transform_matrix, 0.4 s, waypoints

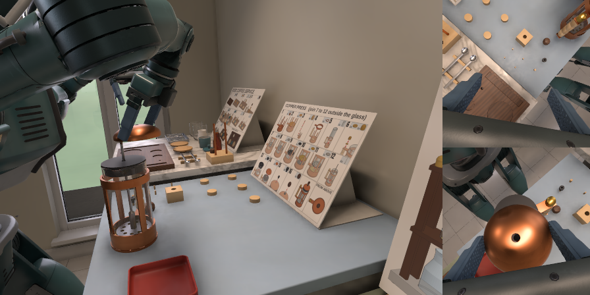R 319 -52 269, -44 25 -86, 49 87 1, 92. L 324 342 310, 21 -36 -91, -86 -50 0, 98. Base. Camera 326 -680 367, 26 93 -24, 96 -29 -6
right matrix: -0.755 0.491 -0.435 0.319 0.420 0.871 0.255 -0.052 0.504 0.010 -0.863 0.269; gripper: 0.092
left matrix: 0.460 -0.863 0.208 0.324 -0.785 -0.505 -0.359 0.342 0.415 0.002 -0.910 0.310; gripper: 0.098
base: 0.000 0.000 0.000

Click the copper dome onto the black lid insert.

right matrix: -0.753 0.492 -0.437 0.283 0.419 0.871 0.257 -0.032 0.506 0.010 -0.862 0.268; gripper: 0.086
left matrix: 0.460 -0.863 0.208 0.324 -0.785 -0.505 -0.359 0.342 0.415 0.002 -0.910 0.309
